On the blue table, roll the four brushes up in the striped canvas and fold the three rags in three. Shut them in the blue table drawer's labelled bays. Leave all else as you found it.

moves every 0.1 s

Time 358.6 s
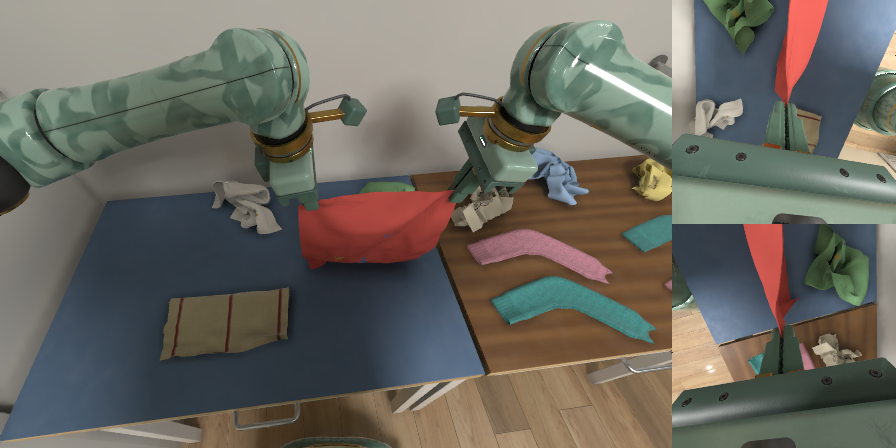C552 R550594334482598510491488599002e615556286 L494593329516598513509512401002e415551305 E500552

R502511477496500499500 L502511478496500499500
R502511477496500499500 L502510477496500499500
R502511477496500500500 L502511477496500500500
R502510478496500500500 L502511477496500500500
R503511478497500500500 L503511478
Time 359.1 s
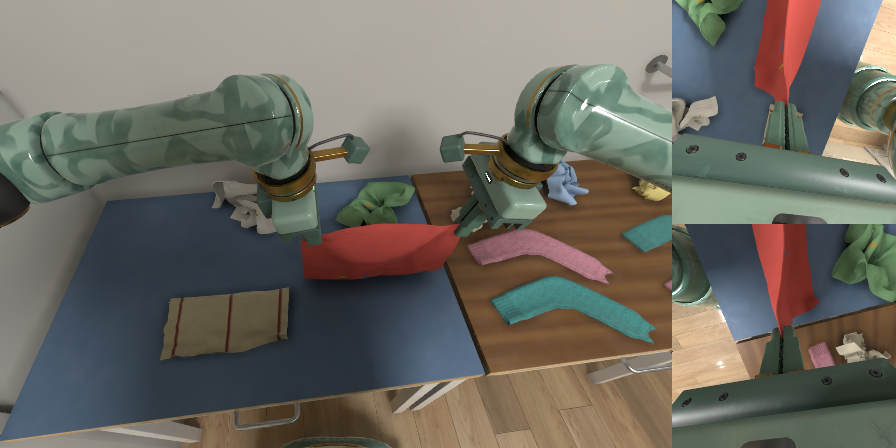C552 R551599323482598504491494599002e620557281 L494598318516598507510506401002e414554304 E500552

R502511478498500500500 L502511479498500500500
R502511478498500500500 L502511478498500500500e501511498
R502511479498500500500 L502511478497500500500
R502512479497500500500 L502512480
R502514481497500499500 L502514481497500500500
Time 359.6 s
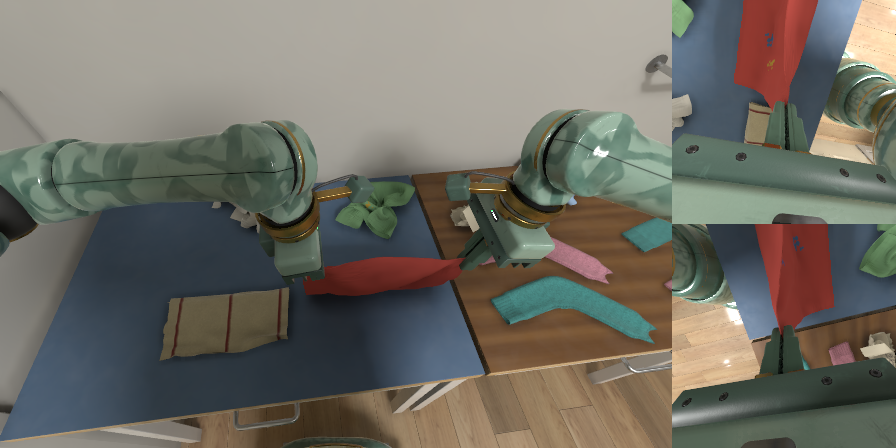C552 R552606310482598500491499600002e624559275 L496605306517599503510501400002e414558303 E500552

R502516483497500499500 L502516482497500499500
R501518485496500500500 L501519485497500499500
R501520487496500500500 L501520487496500500500
R501521488496500500500 L501521488496500500500
R501522488496500500500 L501522488496500500500
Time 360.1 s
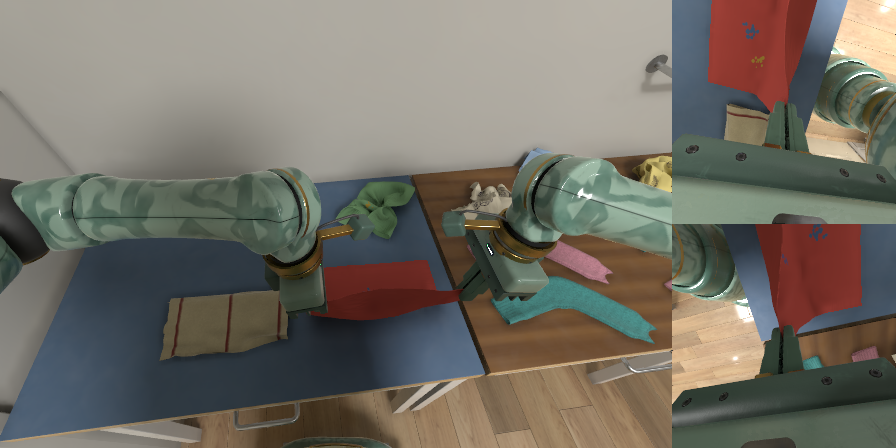C552 R553616303483598493491506599002e625563271 L497615298517598496510495401002e414566300 E500552

R501522488496500499500 L501521488496500499500
R501521487496500499500 L501521488496500499500
R501520487495500499500 L500521487495500499500
R501519488495500500500 L501520487494500500500
R501515490495500500500 L501515490495500500500
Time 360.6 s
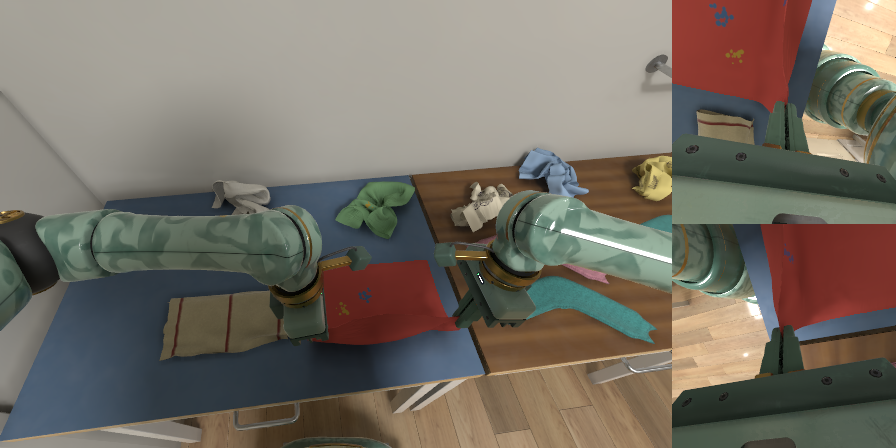C552 R554628296484597484491514599002e624568269 L497627291518598488509486401002e414574296 E500552

R501511493 L501511493497500500500e500511493
R500506496498500500500 L500506496
hold
hold
hold
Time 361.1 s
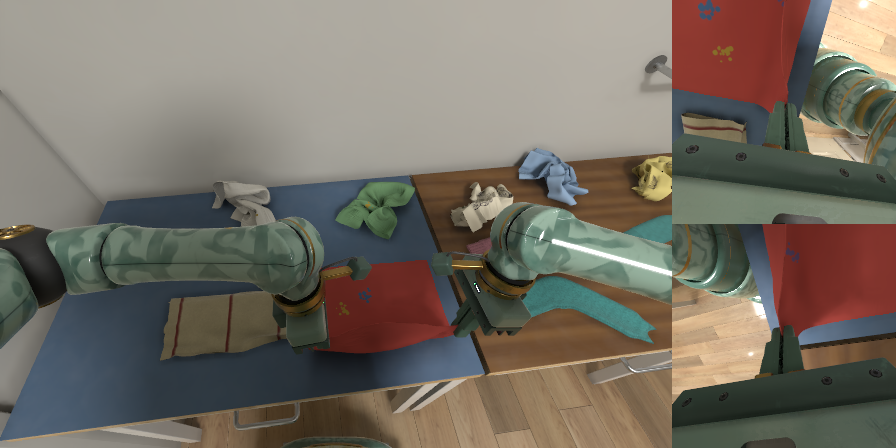C552 R554631294484597481491518598002e624570269 L497630289518597485509483402002e414578294 E500552

hold
R500501503498500499500 L499501502497500499500
R500503506495500499500 L499503506495500499500
R500505511492500499500 L499506510492500498500
R499506514491500499500 L499507512489500498500
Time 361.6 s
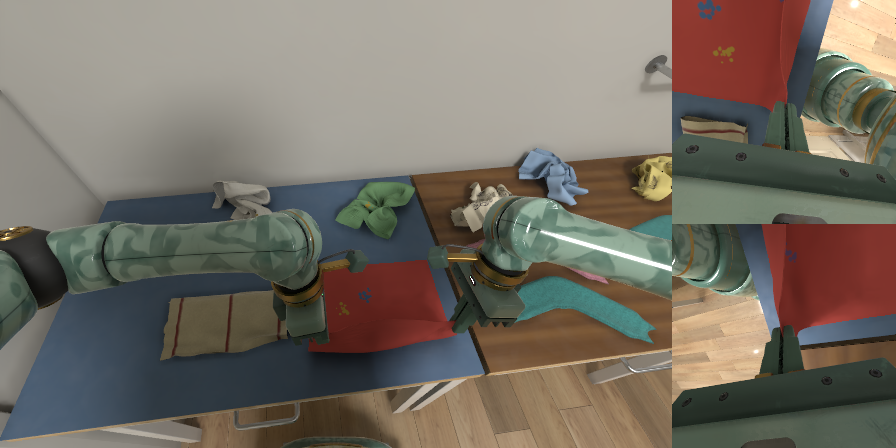C552 R554633297485595474491525597002e621570272 L497632292520596478509476403002e414578294 E500552

R499508514490500499500 L498508513489500498500
R499509514490500499500 L499510513489500499500
R499510513490500498500 L499511512490500499500
R499511513491500498500 L499511512491500499500
R499511513491500499500 L498511512491500499500
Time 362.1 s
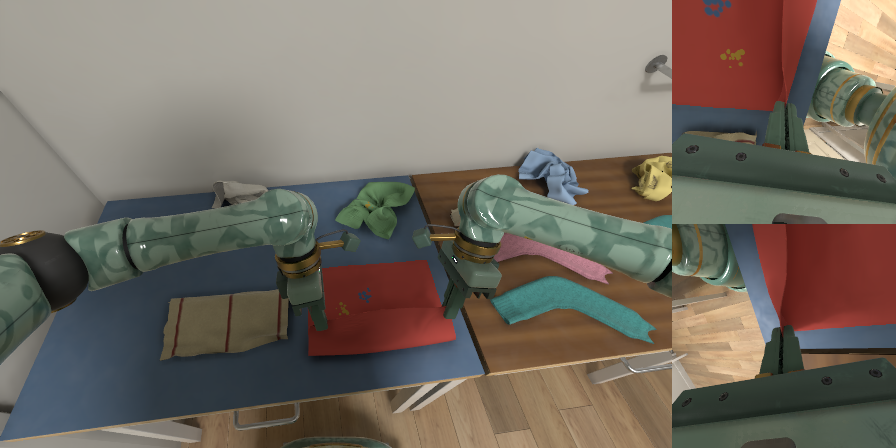C552 R553638304487589457492543590002e612573281 L496637299521589460508457410002e417580294 E500552

R499511512491501499500 L499512511490500499500
R499512511491500499500 L499513511491500499500
R498514510491500499500 L499514510491500499500
R498515510491500499500 L499515509491500499500
R499515510492500499500 L499515509492499499500
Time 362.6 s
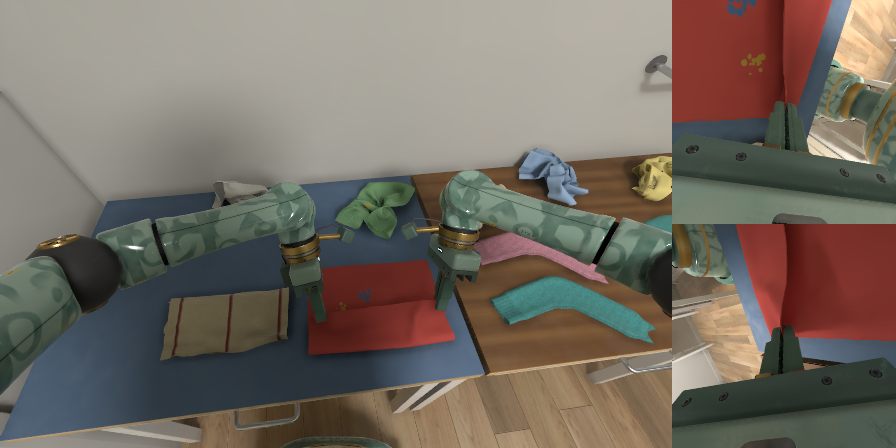C552 R553646310488580441493558581002e600577289 L496645305523580444507441419002e425583295 E500552

R500512507494500499500 L500512506494499499500
R500508503496500499500 L500508503496500499500
hold
hold
hold
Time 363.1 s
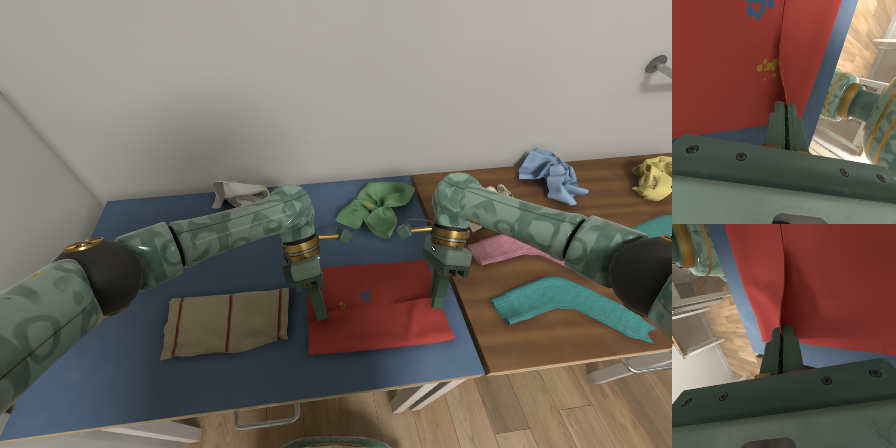C552 R553649312489576436493564577002e593579291 L496648307524576439507436423002e430584295 E500552

R500500500500500500510 L500500499499500500510
hold
L500500500
hold
hold
R500499500 L500499500
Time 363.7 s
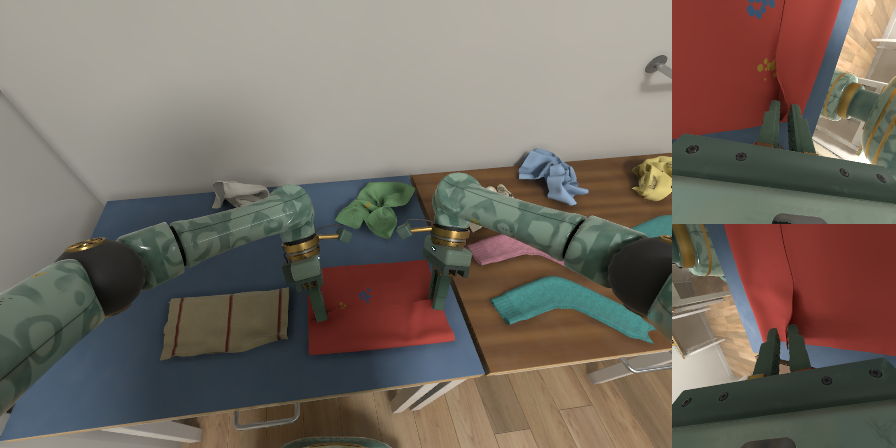C552 R553650312489576436493564577012e593579291 L496649307524575438507435424012e431584295 E500552

R499498502 L500498502501500501500
R499496505501500500500 L499496505502500501500
R499494509502500501500 L499494509502500501500
R499492512503500501500 L499492512503500501500
R498492513504500500500 L499491513505500501500
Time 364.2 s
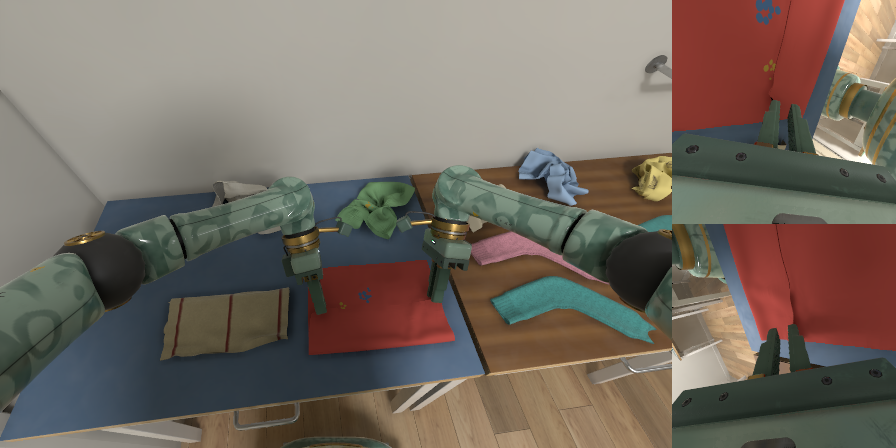C552 R552647316488577438493562578012e592577293 L495646310523577441508438422012e431582296 E500552

R498492513506500500500 L499491513506500500500
R498491513508500501500 L498491514507500500500
R499491513508500501500 L498492514508500501500
R499493510506500501500 L499493510507500501500
R499495507504500501500 L500495507505500501500
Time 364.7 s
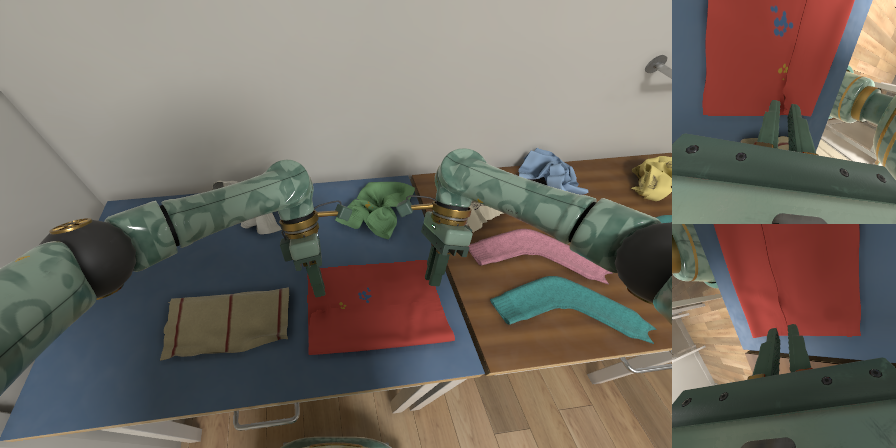C552 R551643323487584447492552585012e594575293 L495642317522584451508448415012e429579298 E500552

R499497504503500500500 L500497504
R500499501
hold
hold
R500500503503500500518 L499500503503501501518
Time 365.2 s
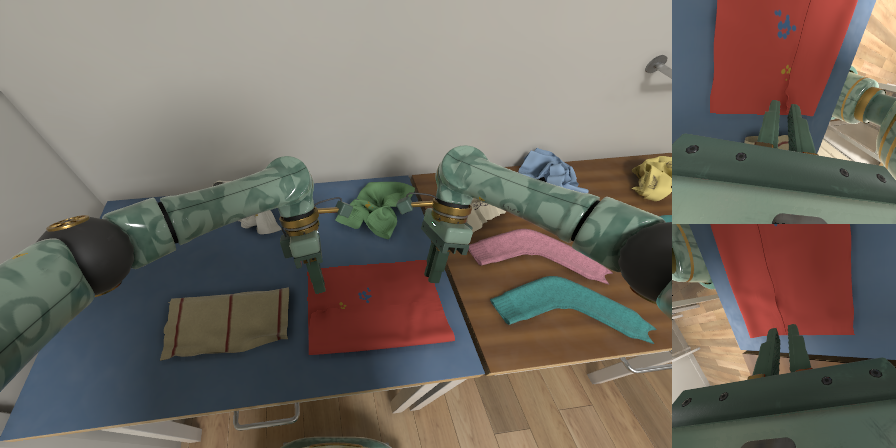C552 R551643324487585450492550586012e594574293 L495642319521585453508450414012e429578298 E500552

R499501508507500499500 L499501507507501502500
R499501512511499498500 L498502512511501503500
R498502515513499498500 L497502515513501505500
R498502517515499498500 L496502518514501506500
R498503518516499498500 L497503519515501505500
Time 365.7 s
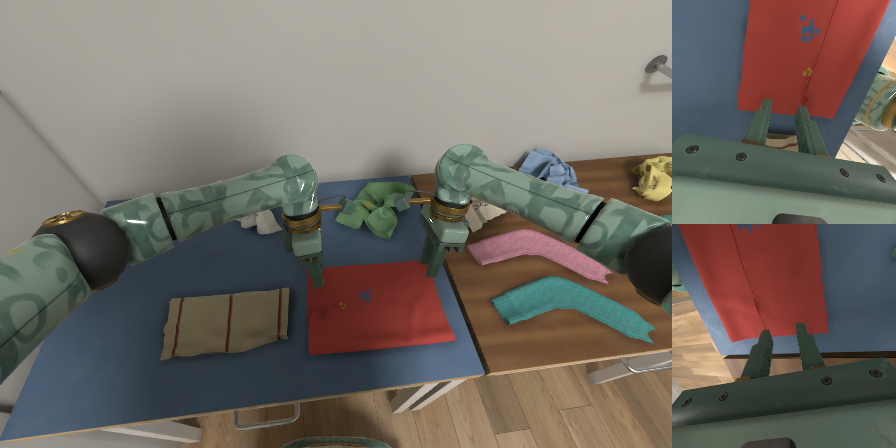C552 R551644331491594467492532594030e596575292 L493643325514594470509468406030e428577299 E500552

R498504518516499497500 L497504518515501505500
R498505517515499497500 L497505517514501505500
R498508514514499497500 L497508514513501506500
R499511510513499497500 L498511511512501506500
R500512506510499497500 L499512507509501505500
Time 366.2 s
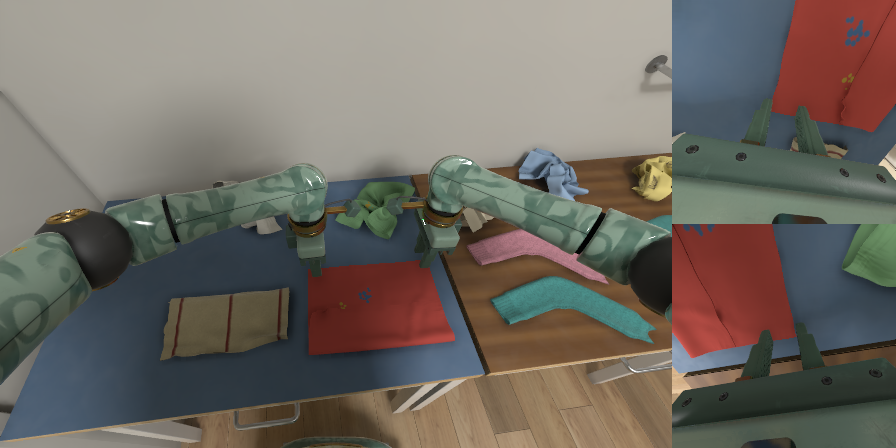C552 R550648339497600493491506599030e597577290 L492647334504600494509494401030e429577299 E500552

R500511504507500497500 L499511504506500504500
L499507502504500503500
R499502500 L499502500
L500500499500500500500
hold
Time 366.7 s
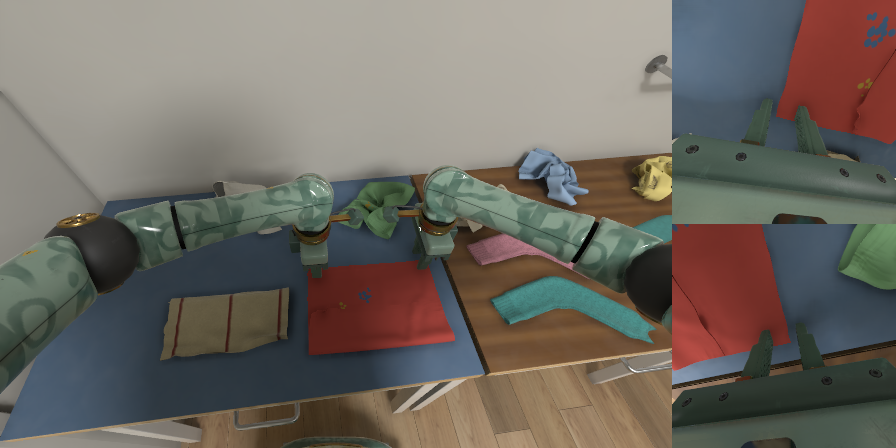C552 R550651340500600499491501600030e597579289 L492650335500600500509500400030e431578299 E500552

L500499500
L499500500
R501503500501500500500 L498503499
R502507500501500499500 L497507499
R501506500 L497506499
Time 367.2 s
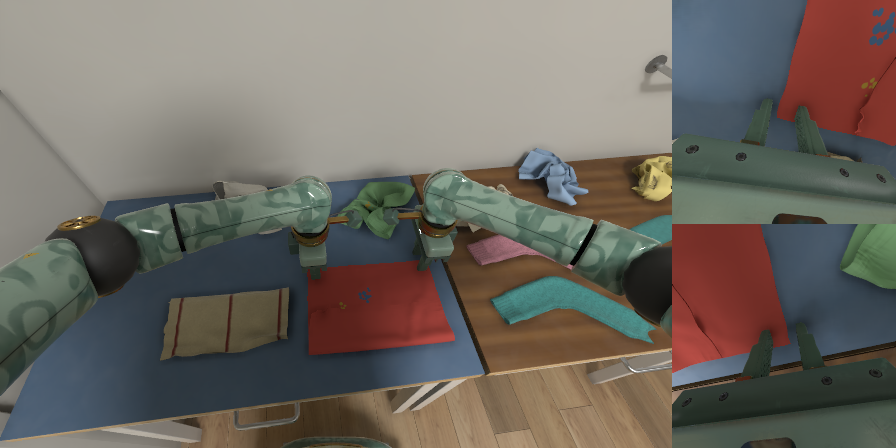C552 R550653340500600500491500600030e597579289 L491652335500600500509500400030e430579299 E500552

hold
hold
R500500499 L500499500
hold
R500501500 L500500500
R500501500 L500501499
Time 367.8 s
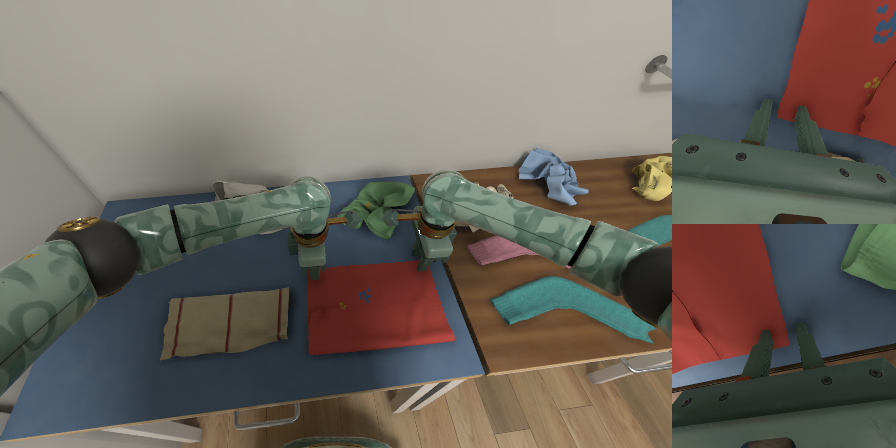C552 R550653340500600500491500600030e596580289 L491652335500600500509500400030e430579298 E500552

R500502499 L500502499
R500502499 L500503499
R500503499 L500503500
L500503500
R500502499
L500502500
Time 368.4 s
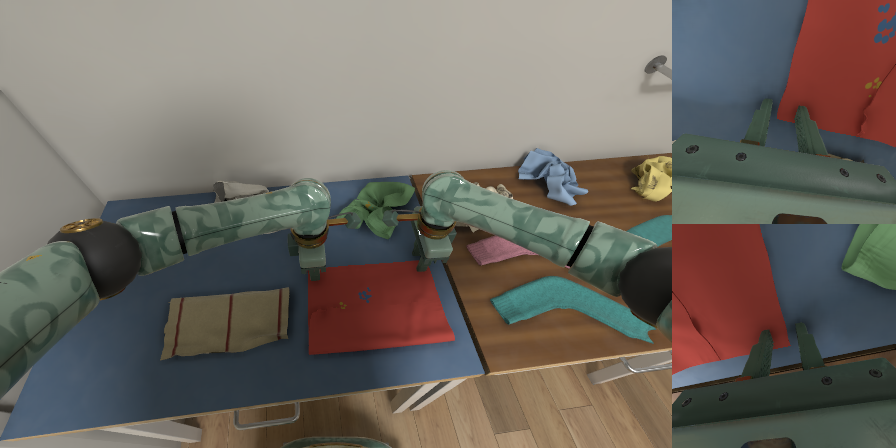C552 R550654341500600500491500600030e596580289 L491653335500600500509500400030e431579298 E500552

hold
hold
R500502500500500500496 L500502500500500500496
hold
R500502500500500500496
L500502500501499500496
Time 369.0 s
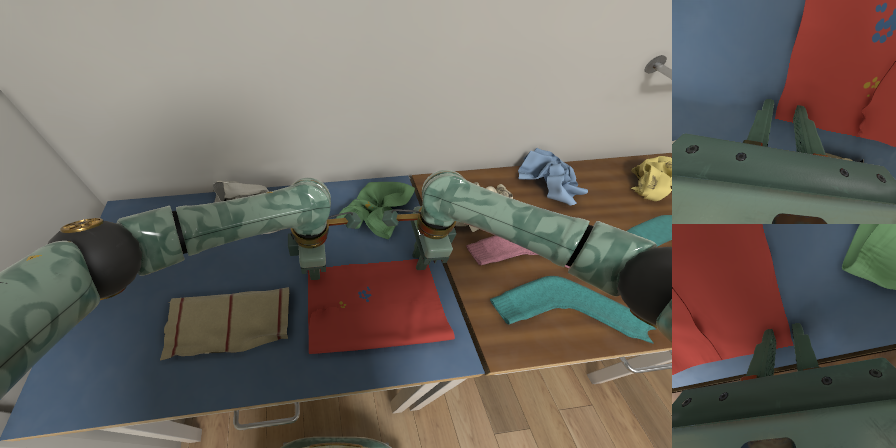C552 R550654341501600500491500600022e596580289 L491653335500600499509499400027e431579298 E500552

R500502500501500501496
L500502500500500500496
R500502500500500500496
L500502500500500500496
R500502500500500500496
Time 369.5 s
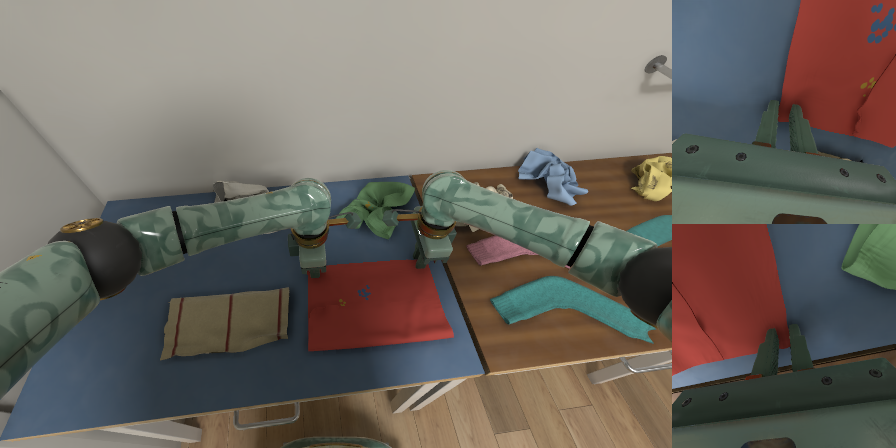C552 R550654341500600500491500600015e596580289 L491653335500600499509499400015e431579298 E500552

L500502500501500500496
R500502499500500500497
L499502501500500500497
R500502499500499500497
L499502500500500500497
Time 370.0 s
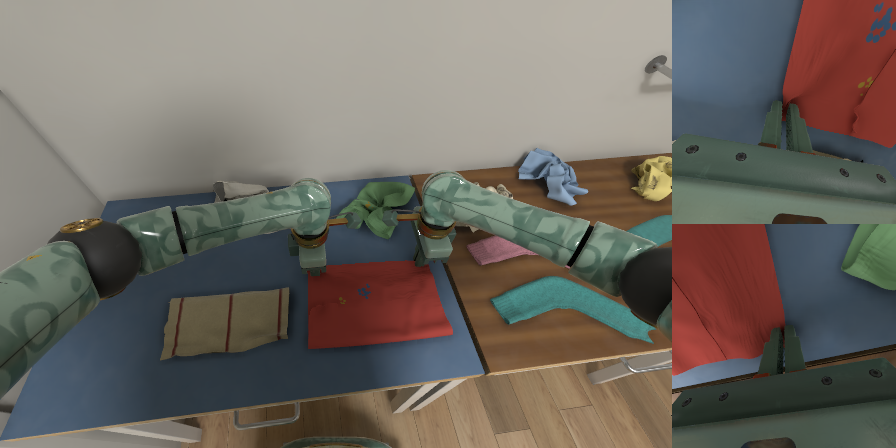C552 R550653340500600500491500600004e596580289 L491653335500600500509500400008e431579298 E500552

R501502500500500500497
hold
hold
L499502500500500501497
hold
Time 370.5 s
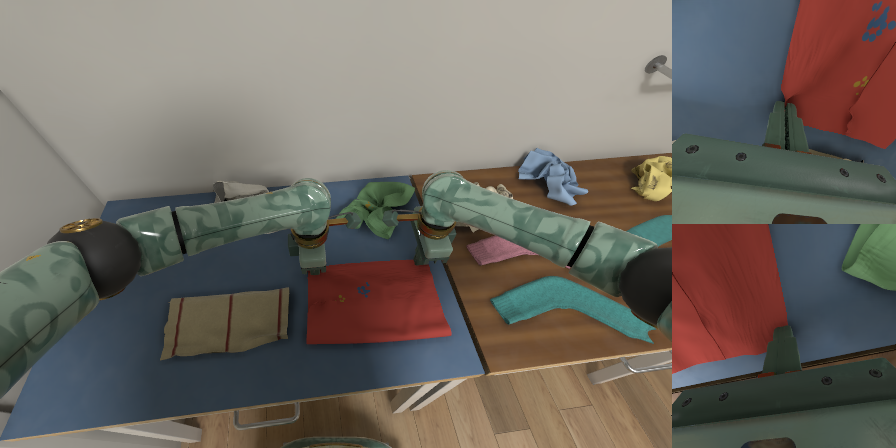C552 R550653340500600500491500600000e596580289 L491653335500600500509500400002e431579298 E500552

hold
L500503500500500500506
hold
R501503500 L499502500
hold
hold
R501502500
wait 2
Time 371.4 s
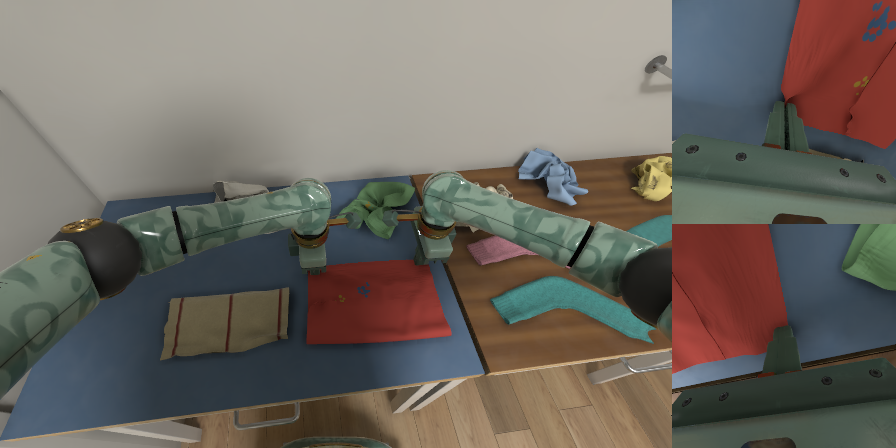C552 R550654341500600500491500600000e596580289 L491653335500600500509500400003e431579298 E500552

L499503500
hold
L499502500
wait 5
L499503500
hold
hold
R501503500 L499502500
hold
hold
R500497500498500500500
R501495500496500500500
R500496501
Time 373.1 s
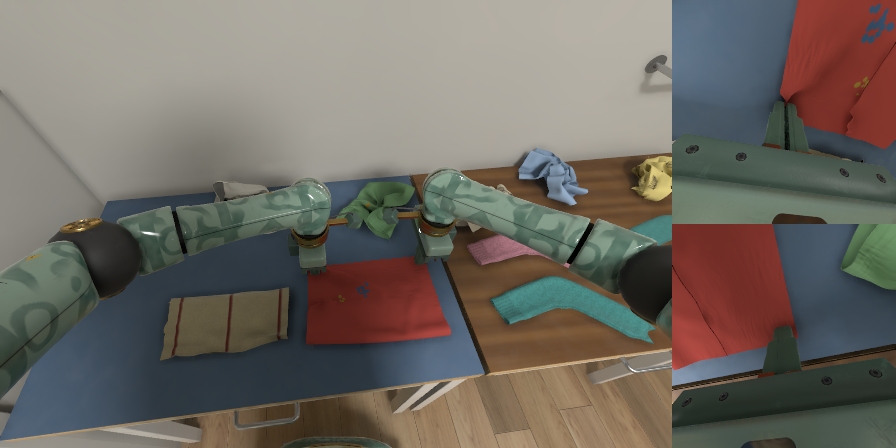C552 R550653340500600498491502600000e596579289 L491653335500600500509500400003e431579298 E500552

hold
hold
hold
hold
L500500500
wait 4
R500500500500500500532
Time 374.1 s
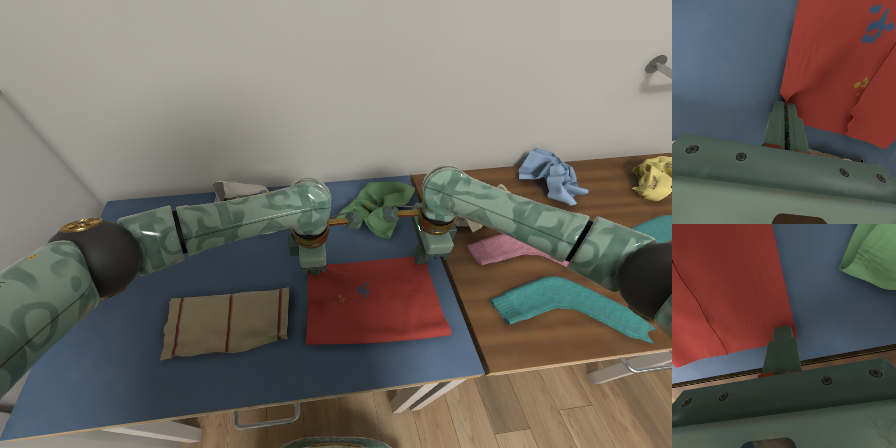C552 R550652340500600497491503600000e595579290 L491653335500600500509500400003e431579298 E500552

hold
hold
hold
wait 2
R499501501499500500500
R498502502498500499500
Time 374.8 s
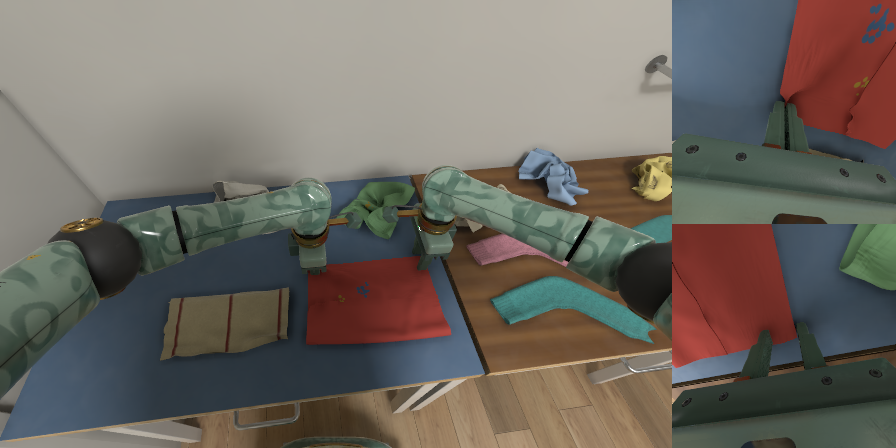C552 R550653341500600496491504600032e595579290 L491653335500600500509500400003e431579298 E500552

hold
hold
hold
R500500500
R500502500
hold
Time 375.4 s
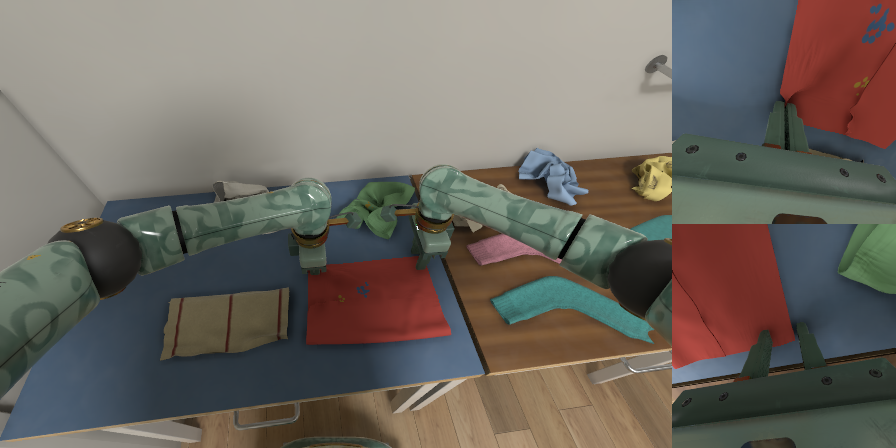C552 R550653341501600495491505599032e593580291 L491653335500600500509500400003e431579298 E500552

R500502499
R500502500
R500503499
hold
L500500500
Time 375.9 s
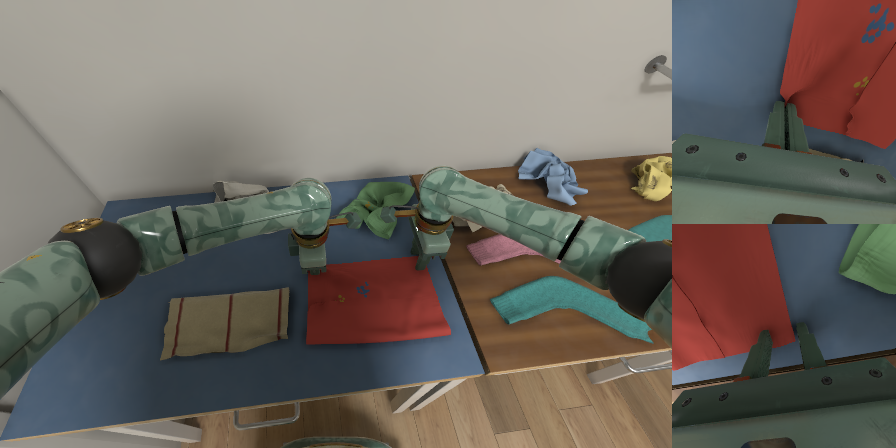C552 R550654341501600496491504599032e593580291 L491653335500600500509500400003e431579298 E500552

hold
hold
R500502499499500500496
hold
R500502499499500500496
hold
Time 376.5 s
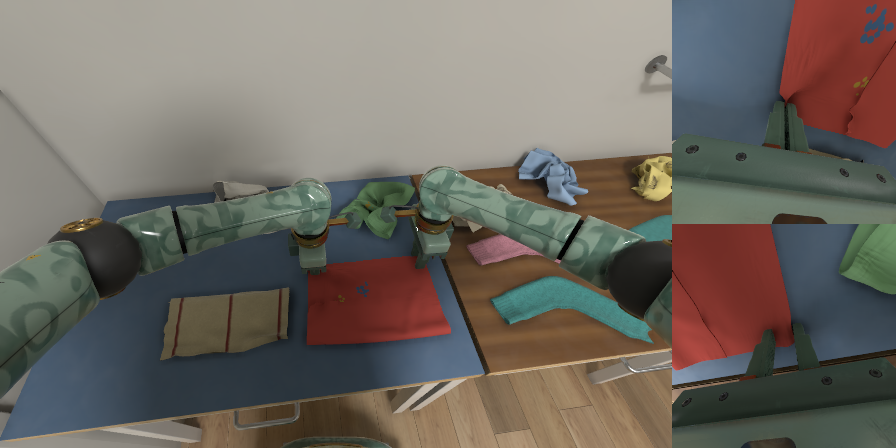C552 R550654341501600495491505599024e593580291 L491653335500600500509500400003e431579298 E500552

R500502500500500500496
hold
R500502499499500500496
hold
R500502500500500501496
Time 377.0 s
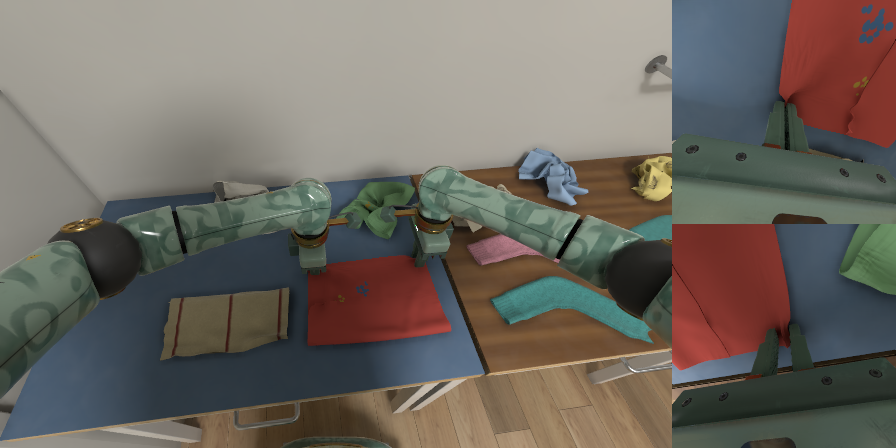C552 R550654341501600494491506599012e593580291 L491653335500600500509500400003e431579298 E500552

hold
R500502500500500500497
hold
R501502500500500500497
hold
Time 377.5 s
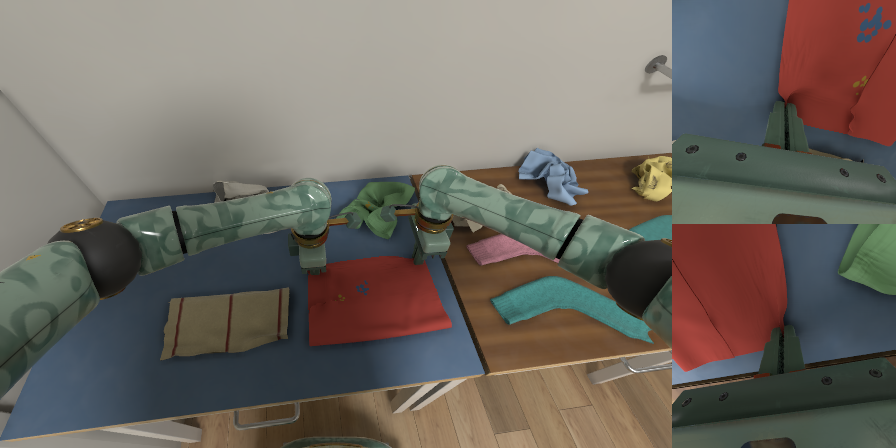C552 R550654341500600494491506599003e593580291 L491653335500600500509500400003e431579298 E500552

R501502499
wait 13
R501501499
hold
R501502499
hold
hold
hold
hold
hold
hold
hold
hold
hold
R501499499503500501500 L500496499501500499500
R501494498505500502500 L500492498502500498500
R501488495507500504500 L500487497504500497500
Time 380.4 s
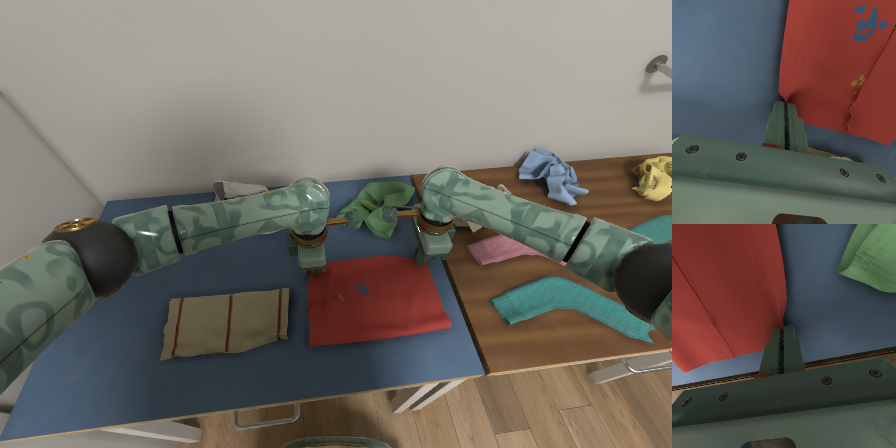C552 R550653341499600498491502600003e595580289 L491651335501600501509501400003e429579298 E500552

R501484494508500504497 L500484495505500497500
R501483492507500504500 L500482493506500497500
R501483491506500504500 L501483491506500498500
R501485490506500504506 L501485489506500498500
R501487488506499503500 L501486488507500499500
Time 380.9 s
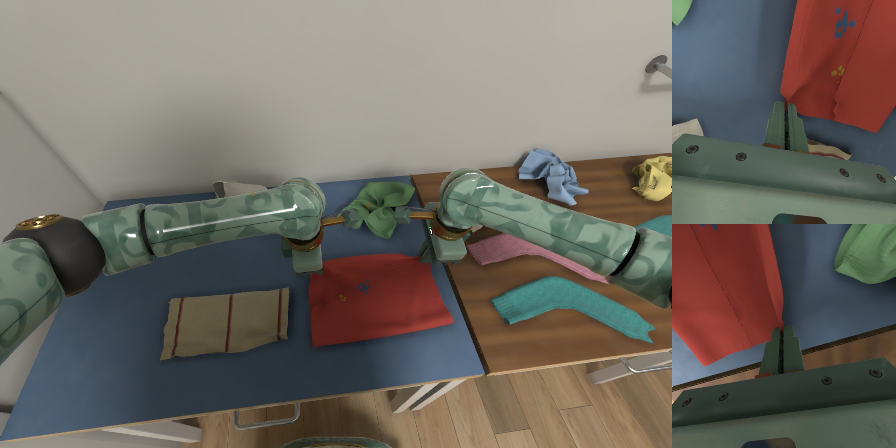C552 R550644337492599511491488599003e607577283 L491643331507599512509511401003e421577297 E500552

R501488486506499503500 L501488486507501499500
R501489486506500503500 L501489485507501499500
R502492485506500503500 L502491484507500498500
R501494484507499503500 L502494484507500498500
R501496483507499503500 L501496483507501499500
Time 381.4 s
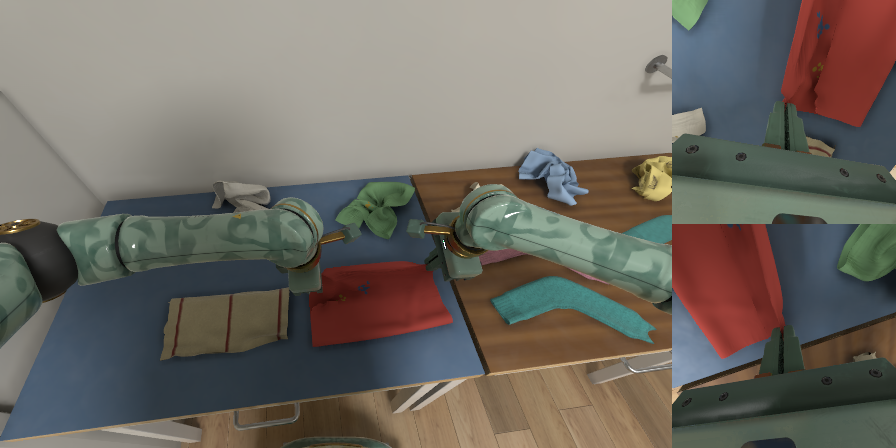C552 R551639329486596523491475596003e615576275 L492637323510596525509524403003e415577295 E500552

R502497483506500503500 L501497482507501499500
R502500484506500503500 L502499482507501499500
R502502484507499503500 L502502483508501499500
R502504483508499503500 L501504483508501499500
R501505484508499503500 L501505483508500499500
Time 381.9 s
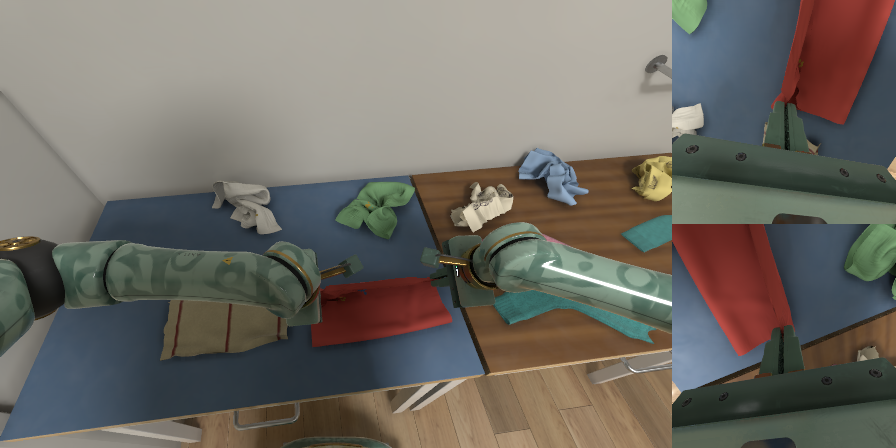C552 R552639321481592535492463592003e622576265 L493637314513592538508537408003e413581292 E500552

R501507485507500502500 L501507484508500499500
R502509486507500502500 L501509486508501500500
R502511487508500501500 L501511487507501501500
R502512488508500501500 L501512487508500501500
R501513489507500501500 L501514488508499501500
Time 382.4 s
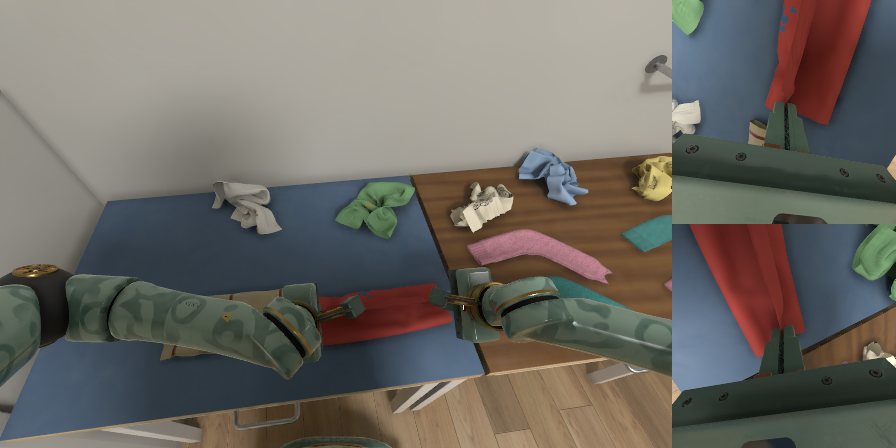C552 R552644313478585548492450586003e626578255 L493642306513585551508550414003e414588287 E500552

R500514491507500501500 L501514490507500501500
R500512493506500500500 L501512493505500501500
R500509495504500500500 L500509495504500500500
L499504498502500500500
L499501499
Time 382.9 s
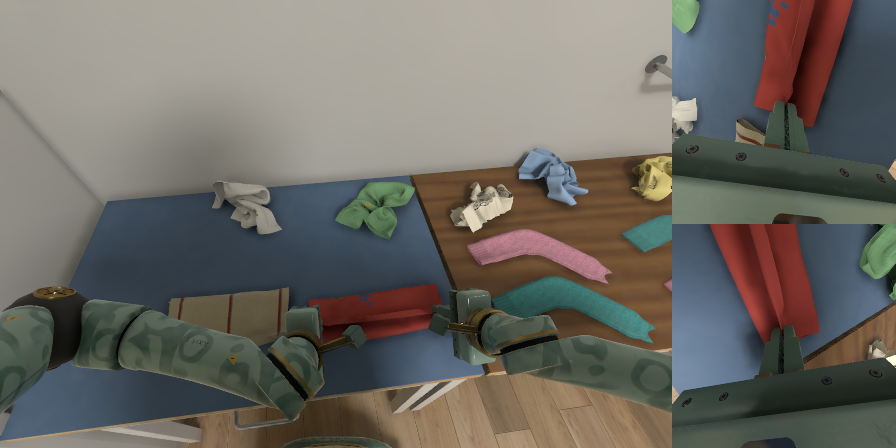C552 R553649310478581555492443582003e625581250 L494648303513580558508558419003e416593283 E500552

R500500500
hold
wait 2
R500499500500500500510 L500500499500500500510
R500499500500500500509
hold
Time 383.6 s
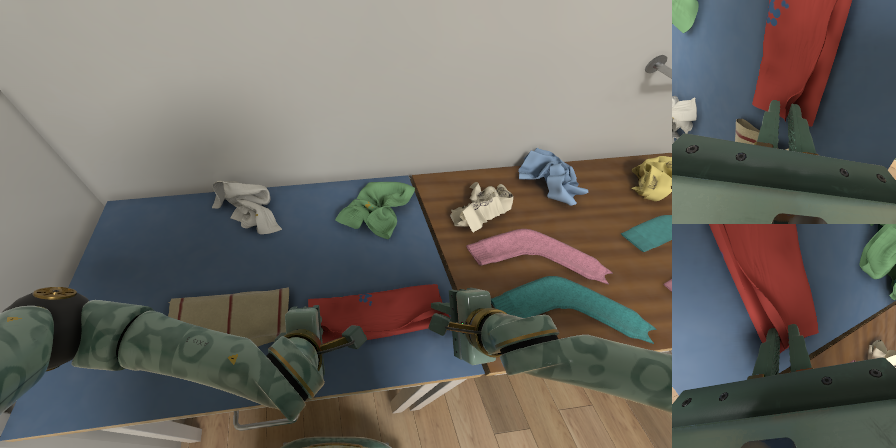C552 R553649310478581554492443582013e625581250 L494648302512581558508557418013e416593283 E500552

hold
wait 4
R500500497 L500500498499500500500
R501499494499500500500 L500500495498500500500
R501499491497500500500 L501499490497500500500
R501499488495501499500 L501499488496500500500
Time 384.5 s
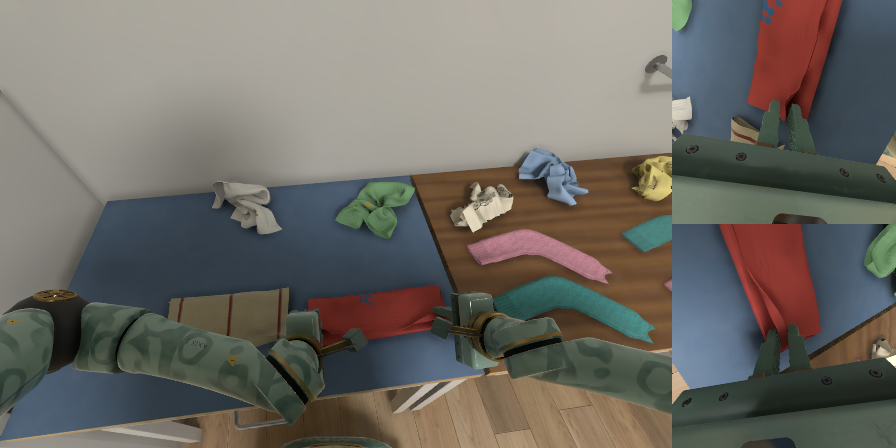C552 R553649307478582552492445583012e626580250 L494648300512583555508554416013e416594282 E500552

R501499487492501498500 L502500486492500500500e502500501
R501499486489501497500 L501499486488499501500e502498504
R501498488487501497500 L501497488487499501500e503497504
R501496490487501496500 L501496489487499501500e502496505
R501492493488500496500 L501493492488499501500
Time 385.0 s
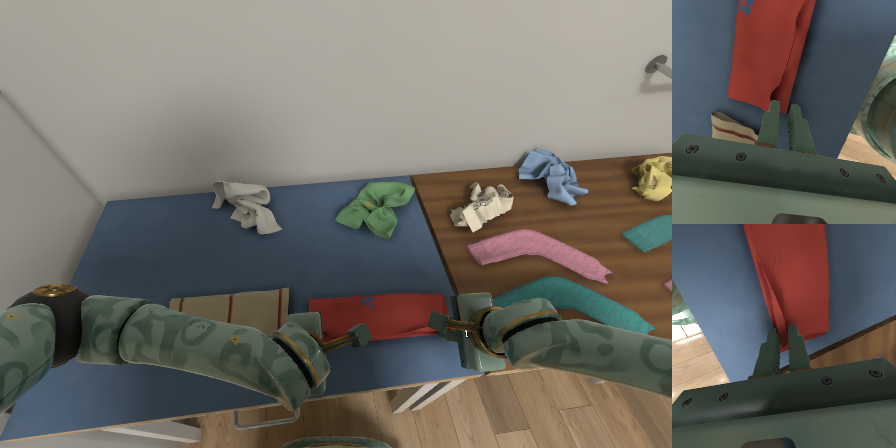C552 R553648301484592534492464593012e626579253 L494647293510593536508536407013e417593283 E500552

R500490495489500496500 L501491495489499501500
R500489498490500497500 L501489498489499501500
R500489499490500497500 L501489499490499501500
R500491499492501497500 L500491498492499501500
R500493499494501498500 L500493499494500501500
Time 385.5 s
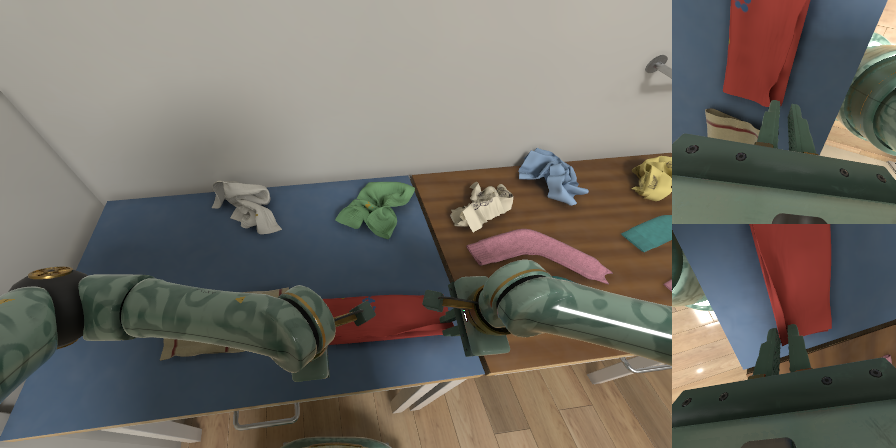C552 R553643300489598518491481598012e624577260 L495642292508598520509519402013e418589287 E500552

R500496499497500499500 L500496499
hold
hold
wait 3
L500500501
hold
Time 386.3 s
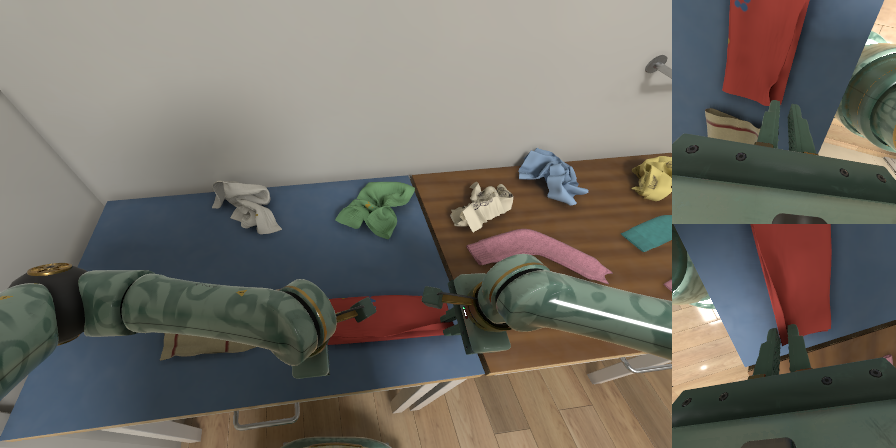C552 R554642300490598517491482598012e624577261 L495641292507598518509518402013e418588288 E500552

hold
hold
R499502499
R499504499
R499507499
R499509500
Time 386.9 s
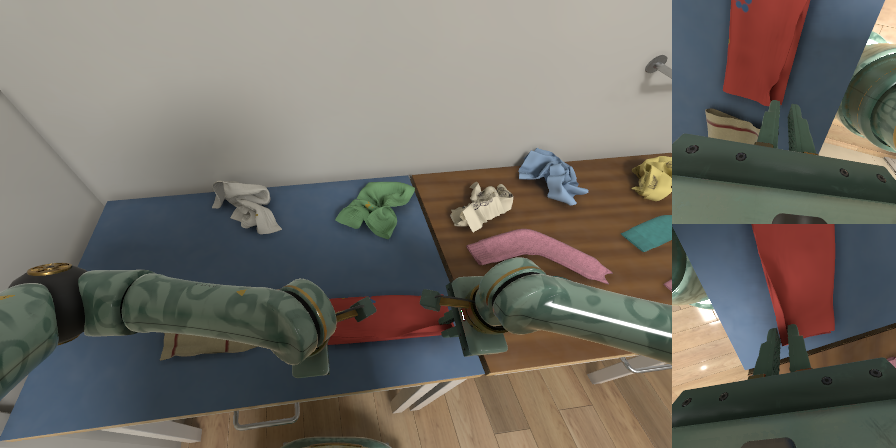C552 R553644300490598517491482598012e623578261 L495641292507598519509518402013e418588288 E500552

R499508500
R499505500
R499503500
hold
hold
hold
